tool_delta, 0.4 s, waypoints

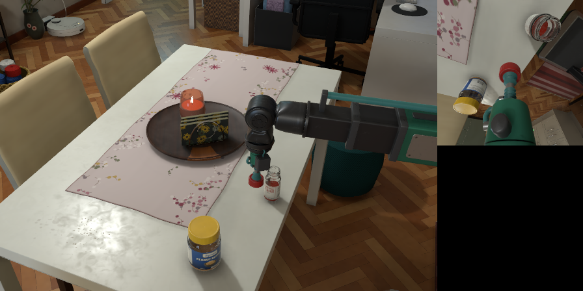R 98 728 856, 0 100 0, 96 0 29, 0. Camera 1607, 0 59 81, 100 0 0

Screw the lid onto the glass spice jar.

R545565493500500434500
